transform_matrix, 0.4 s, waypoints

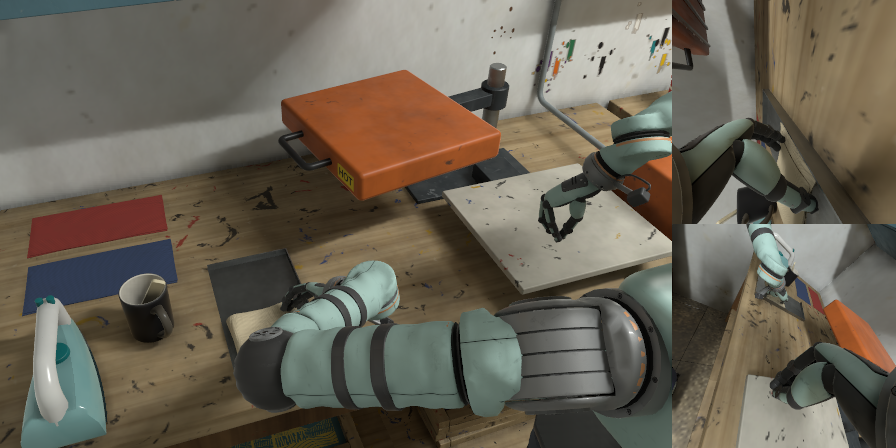R 386 -45 178, -6 -8 -99, 57 82 -11, 0, tips 10 36 103, 18 40 105, 3 43 105. L 484 388 16, 2 64 -77, -100 0 -3, 73, tips 13 5 104, 17 -83 105, 4 -78 105. Camera -271 556 832, 75 -24 -61, -32 -95 -1
right matrix: -0.821 0.567 -0.064 0.386 0.570 0.817 -0.084 -0.045 0.004 -0.106 -0.994 0.178; gripper: 0.000; thumb: 0.010 0.036 0.103; index: 0.018 0.040 0.105; middle: 0.003 0.043 0.105
left matrix: 0.021 -0.999 0.025 0.484 -0.766 0.000 0.643 0.388 -0.643 -0.032 -0.765 0.016; gripper: 0.073; thumb: 0.013 0.005 0.104; index: 0.017 -0.083 0.105; middle: 0.004 -0.078 0.105

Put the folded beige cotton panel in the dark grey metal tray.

right matrix: -0.823 0.564 -0.065 0.386 0.568 0.818 -0.088 -0.044 0.004 -0.109 -0.994 0.177; thumb: 0.010 0.038 0.103; index: 0.018 0.040 0.104; middle: 0.003 0.042 0.105
left matrix: 0.016 -1.000 0.018 0.484 -0.766 0.000 0.643 0.389 -0.643 -0.024 -0.766 0.014; gripper: 0.066; thumb: 0.013 0.000 0.105; index: 0.018 -0.081 0.105; middle: 0.004 -0.076 0.105
